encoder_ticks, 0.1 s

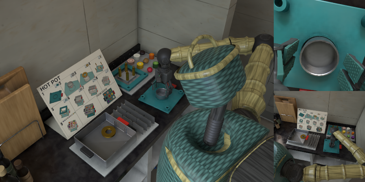R joints 115 68 61 123 -85 -80 -48, 601 -343 58, 0 1 -100, 99 17 1, 80. Torso joints 509. Base. Camera -230 523 1121, 58 -47 -67, -64 -77 -1
3358,2827,2738,3445,1077,1140,1501,80,509,0,0,2048

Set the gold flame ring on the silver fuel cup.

3387,2807,2750,3452,1111,1120,1522,80,509,0,0,2048
